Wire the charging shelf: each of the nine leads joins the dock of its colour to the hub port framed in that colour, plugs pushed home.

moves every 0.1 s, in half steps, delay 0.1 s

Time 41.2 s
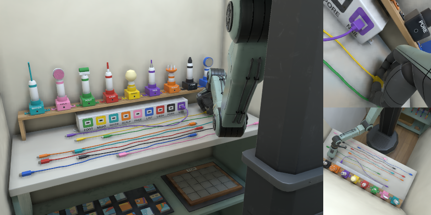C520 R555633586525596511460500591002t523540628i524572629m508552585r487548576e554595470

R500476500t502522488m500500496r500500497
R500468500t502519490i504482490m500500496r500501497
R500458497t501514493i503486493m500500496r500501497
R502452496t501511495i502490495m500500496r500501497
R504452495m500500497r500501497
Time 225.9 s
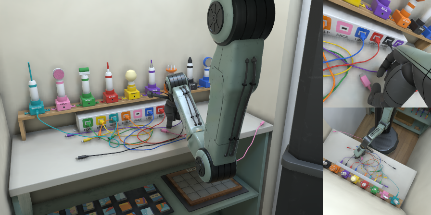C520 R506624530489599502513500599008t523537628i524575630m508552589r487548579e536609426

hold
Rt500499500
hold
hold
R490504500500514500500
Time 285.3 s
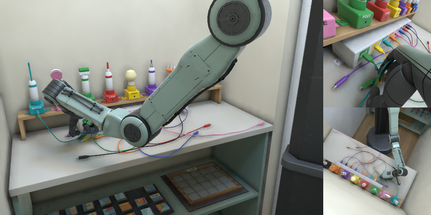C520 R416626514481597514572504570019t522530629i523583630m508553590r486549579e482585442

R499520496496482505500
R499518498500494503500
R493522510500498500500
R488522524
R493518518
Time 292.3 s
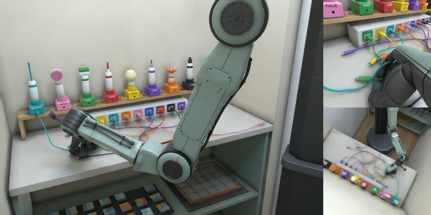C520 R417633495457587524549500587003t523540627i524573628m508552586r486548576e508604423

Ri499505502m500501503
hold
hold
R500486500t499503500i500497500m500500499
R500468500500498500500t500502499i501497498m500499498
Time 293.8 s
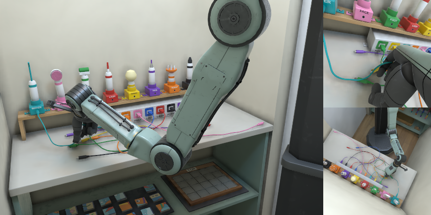C520 R418623497476597503513500599008t522538629i523577632m508552591r486548580e504601429

Ri500500499
Ri500499499
R496502501500496500500i500498499
R477514510500482500500m500500499
R462526516500472500500i500498499
R468530514500476500500
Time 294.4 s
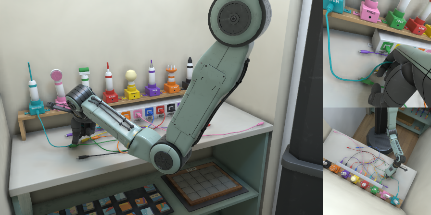C520 R415625498476597501504500600008t522537629i523576631m508552590r486548580e503601430

R483528508498484501500
R494524502498492501500
R500520500
R500516500
R500512500i500499500
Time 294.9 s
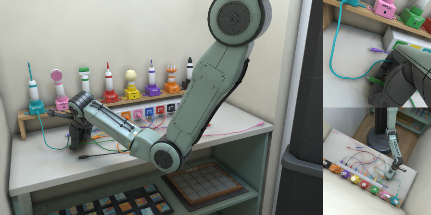C520 R411632499476597498493501600008t522537629i524576631m508552590r486548580e504601431

R500510500
R500510500i500498500
Rt500504500i500495500
hold
Ri501495500
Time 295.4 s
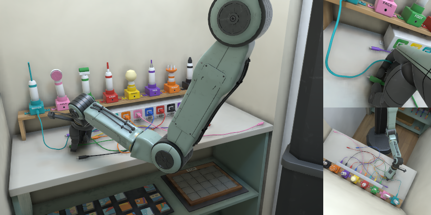C520 R411633499476597498493500600004t522539628i524573630m508552589r486548580e504601431

Ri500501500
Rt500502500
Rt500502501
Rt500503501
Rt500503501
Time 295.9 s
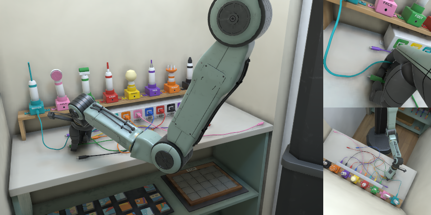C520 R411634499476597498493500600001t522543628i524573630m508552589r486548580e504601431

Rt500503501
Rt500502499i500496499
Rt501511494i502487494m500500497r500500497
Rt503520488i504479488m500500496r500500496
Rt504522487i505478487m500500496
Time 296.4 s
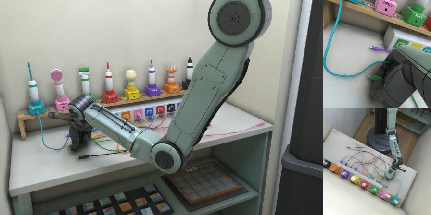C520 R411634499476597498493500600000t522546627i524570629m508552587r486548578e504601431

Rm500500496r500500497
R503496500t504521488m500500496r500500497
R506488501m500500496r500500497
R510486500t503520489i504481489m500500496r500501497
R516490501t503516491i503484491m500500496r500501497
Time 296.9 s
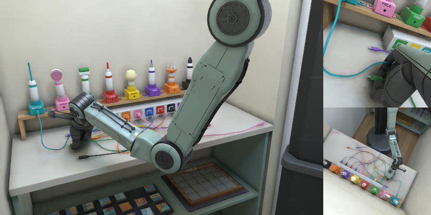C520 R412632499476597498493501600000t522547627i525569629m508552581r486548573e504601431

R517488502t502513494i502487494m500500496r500501497
R514482502t502509496i501491496m500500497r500501497
R509468498m500501497r500501497
R505456496i502490495r500501498
R501452494
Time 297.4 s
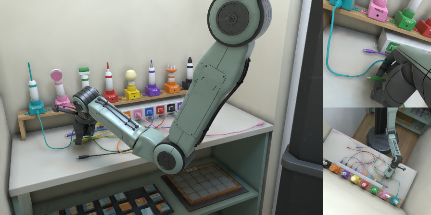C520 R415626499476597498493501600000t521546627i525570630m508553575r486550568e506602431

R501458494
R500474497
R500492500
hold
hold
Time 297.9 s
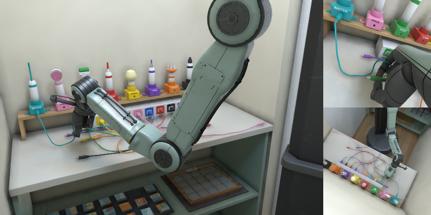C520 R416619498476597498493501600000t521546627i525570630m508553575r486551568e504601432

hold
hold
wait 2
R500496507501508502500
R502494516502518503500
R504490525501528504500
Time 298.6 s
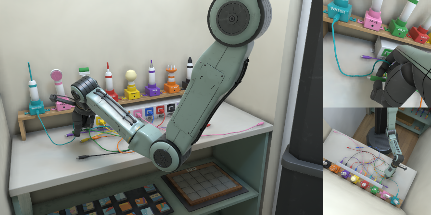C520 R416618499475597499498500600000t521546627i525570630m508553575r486551568e503601432

R506488531500538507500
R506486538502544509500t503512494i502489494m500501501r500501500
R508486540502548509500t503514493i502486493
R508484540504550509500t503516491i503484491
R508484540504550509500t504519490i504482490
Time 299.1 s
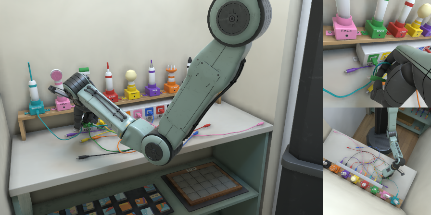C520 R417615509470595510532501595000t521546627i524570630m508554576r486551568e497597435

R507484542506548511500t504521488i504480488
R507484545506548511500t505523486i504478486
R508484544503550508500
R508484544500550503500
R509484538492548499500
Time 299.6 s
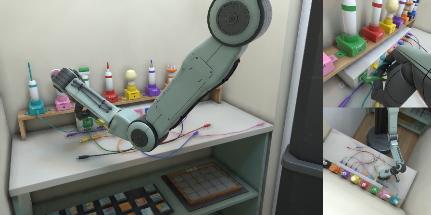C520 R419610523471591530576503565000t521547627i525569629m508554576r486552568e487589441

R510482533486544498500
R504482535486536495500
R499484538488526494500
R492488536492514496500
R490496530
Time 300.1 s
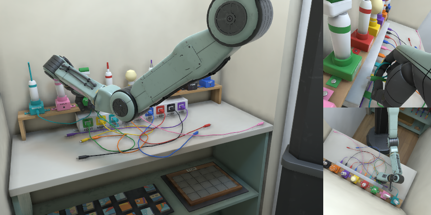C520 R421606533484595528593505535000t520547627i525569629m508554576r486552568e474571455

R494498515
R498498504t505521488i503479488
Rt505517491i503483491m500500499r500501499
Rt504513493i502487493m500501497r500501498
Rt503510496i502490495m500501498
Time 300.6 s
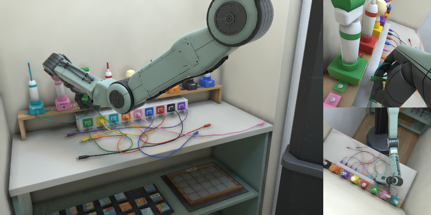C520 R420606536485595527594505535000t520547627i524569630m508554576r486552567e471566458

hold
Rm500499501r500500501
hold
hold
R500500500501508502500
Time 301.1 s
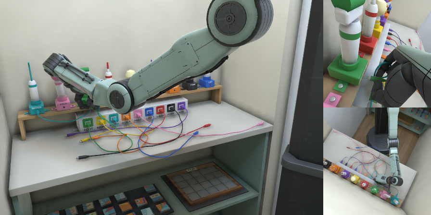C520 R420606536485595527594505535000t521546628i525569630m508554574r486553567e471566458

R500500500504514502500
R500498500504516502500
R500500500503516500500
R498498501503516500500
R500498500503516500500
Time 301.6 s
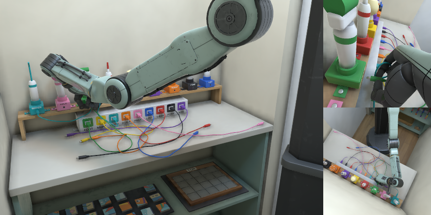C520 R420606536487594532597505524000t521546628i525569630m508554574r486553567e469563459

R500500500503510500500
hold
hold
hold
R499500506
R499500508500498500500
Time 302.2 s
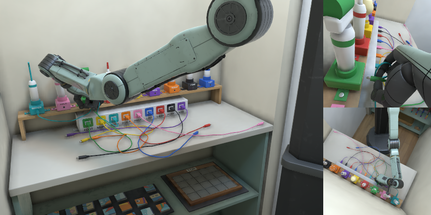C520 R420606536489593534598505517000t521546628i525569630m508554574r486553567e467559460

R498500507
R498500504
R498498507
R496498508
R496500508
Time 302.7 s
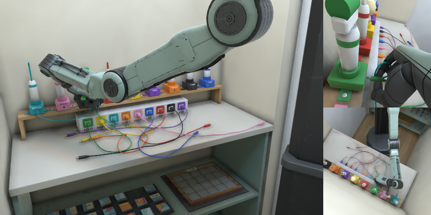C520 R419606538489593534598505518000t521546628i525569630m508554574r486553567e467558461

R498502507
R498500507t504514493i502487493m500500501r500499500
Rt505516491i503484491
Rt505518490i504482490
Rt505521488i504480488
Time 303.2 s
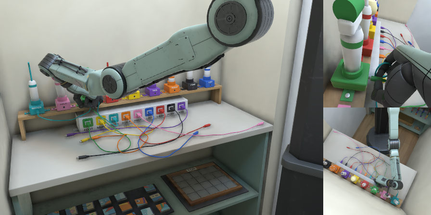C520 R419606539489593534598505518000t520546628i524569630m508554575r486552567e466555462

Rt506524485i505477485
R498500507503496500500
R495500509506494501500t506523486
R491502512
R490502513
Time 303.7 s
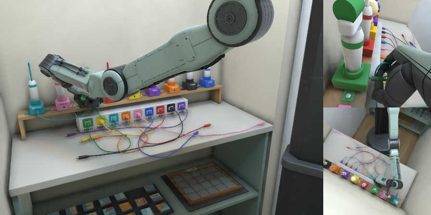C520 R419606540488593536598505519000t519547627i525570630m508554575r486552567e467557461

R491500514
R492500519
R489500519
R491500514
hold
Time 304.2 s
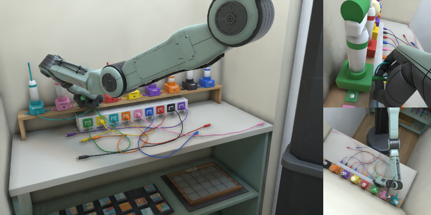C520 R418606541488592536598505520000t518548627i525570630m508554575r486552567e466554462

hold
R495500506i505477486m500500501
R498500501t507515492i503482490m500499504r500499503
R498500501t505501499i501495497m500498509r500497507
Rt504491502i499504500m500500509r500499509
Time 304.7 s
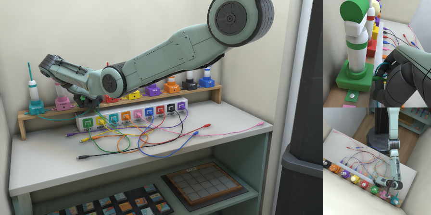C520 R418606541488592537598505520000t518548627i525570630m508554576r486551568e466555462

Rt503490502i497506500m500500508r500500508
Rt503490502i498506501m499501509r500499506
R500500500t501496501m499500508
Rt500499500i499502500
R504496492t500501500
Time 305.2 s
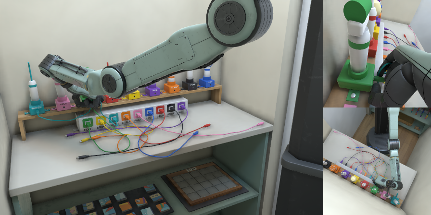C520 R417606542488592536598505520008t522537629i523576631m508553590r486549579e466555462

R508494484i500499500
R510494477
R514496472i500498500m500500499
R514496472i500498499
R511498474i500498499m501501498
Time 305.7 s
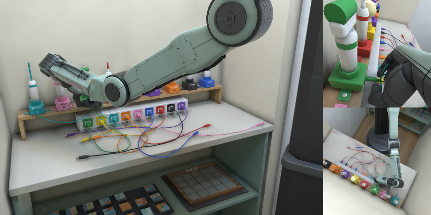C520 R420604537488592536598505520008t523538629i523577631m507552593r486548579e469562459

R506500485i500498499
R502500496i500498500m500501499
Ri500498500m500500499
Ri500498500
hold
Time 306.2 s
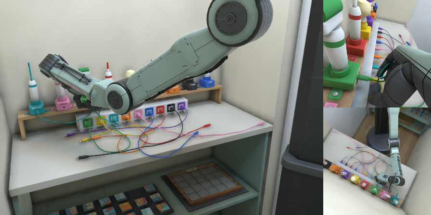C520 R421604533488592536598505520007t523538629i524576630m508553590r486548579e470566456

R500496500501500502500
R502484496506496501500
R504472492508492501500m499500500
R501470494507484502500
R497480500504474502500
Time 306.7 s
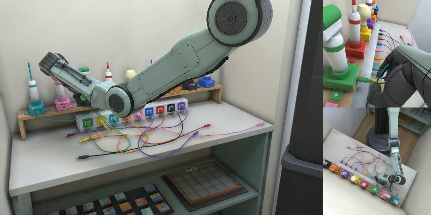C520 R421601533486591539597505523007t523538629i524575631m508553589r486548579e471569455

R497496502506462501500
R500510503508452497500m500500501
R508518497504448495500i499500500
R515522491497448492500
R520526487496448491500i500501500
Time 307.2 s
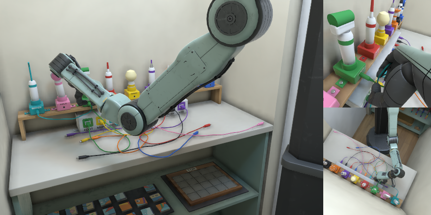C520 R421600532472590534581503558006t523538629i524574630m508552590r486548579e481582449

R522528486494446489500
R521530484494446489500
R521530484498448491500
R522530483501448492500i499500500
R522530483503448490500
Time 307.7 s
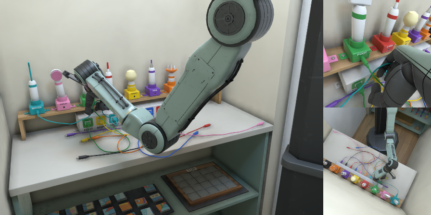C520 R426607528469594516547500589007t523538629i524575630m508552590r486548579e497594444

R522532483503448490500m500500499
R521532484505450491500
R519528485507456492500
R517526487506464495500
R514520492505474496500
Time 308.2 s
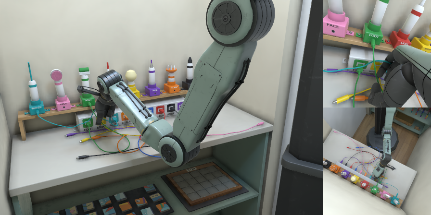C520 R432617522474596505495494600007t523538629i524575631m508553589r486548579e511602438

R508514494503482498500
hold
R500502500
R500500500
hold
R499502498
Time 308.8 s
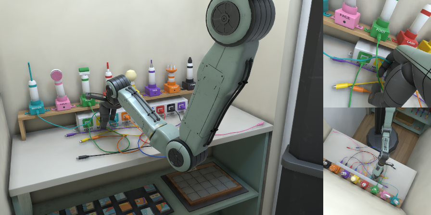C520 R434620521475597504480491598007t523538629i524575631m508553589r486548579e515604436

R486514491
R471526482
R471532482
R479532489
R491528495m500500501
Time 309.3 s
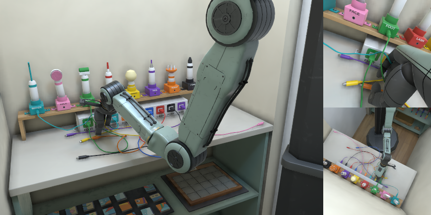C520 R429626518475597503481492598007t523538629i524575631m508553589r486548579e514604434

R496524498500500503500
R499518498
R499514498500500500500
R500510500
R500506500
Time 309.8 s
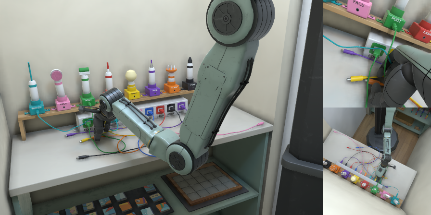C520 R428631517474597503481492598007t523538629i524575631m508552590r486548579e515604433

R502502493
R506500488
R506500485r500500501
R506502488m500500499
R502506496
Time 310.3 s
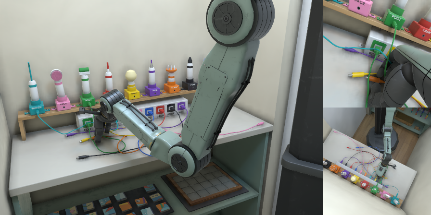C520 R429631515474597504481491598007t523538629i524575631m508552590r486548580e517605431

R500512503
R498514504
R498512501r500500499
R500512500
hold
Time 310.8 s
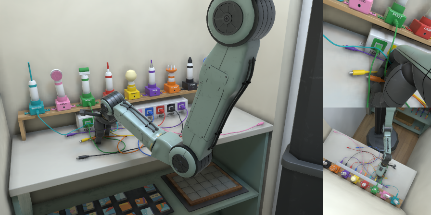C520 R429633515474597504481491598007t523538628i524575631m508553589r486548580e517605431

Rt499502501i500497500
Rt499503501i500499500
hold
Rt500502501i500501500m500500501
Rt500502501
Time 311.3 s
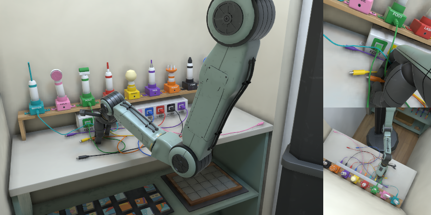C520 R429633515474597503481491598004t523540628i524574631m508552589r486548579e517605431

hold
Rt500502501
hold
Rt499502501
hold
hold
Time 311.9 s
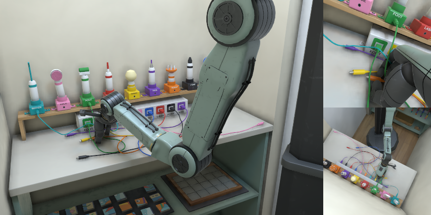C520 R429633515474597503481491598001t523544628i524575631m508552590r486548579e517605431

Rt499501501
hold
Rt500501501
Rt500502501
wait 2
Rt499501501
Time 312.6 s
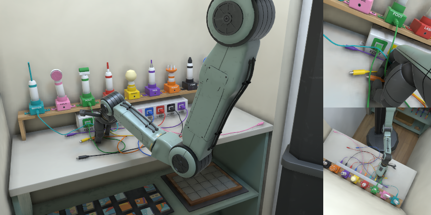C520 R429633515474597503481491598000t523546628i524575631m508552590r486548579e517605431

Rt499501501
Rt499497501i500499500
Rt501506496i502490495m500500498r500500498
Rt502515491i504482490m500499496r500500496
Rt503522487i505477486
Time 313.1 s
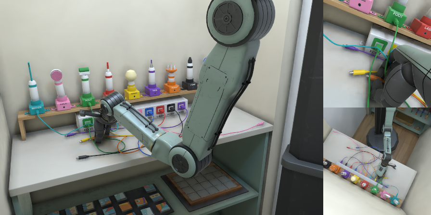C520 R429634515474597503481491598000t523547626i525572629m508552588r486548578e517605431

Ri503479488m500500496r500500496
R500502500m500500496r500500497
R501494502m500500496r500500497
R508488497i504478487m500500496r500501497
R519490485t503518490i503481489m500500496r500501497
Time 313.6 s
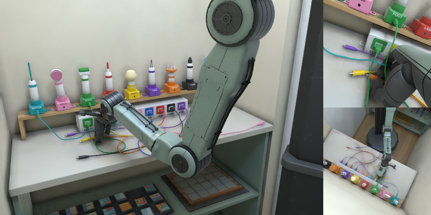C520 R429633515474597503481491598000t523548627i525572630m508552582r486548573e517605431

R521490484t502515492i502484491m500500496r500501497
R513484497t501511495i501488494m500500496r500501497
R504474512t501510495i502489495r500501497
R495462519t502510495m500501498r500501498
R495454514
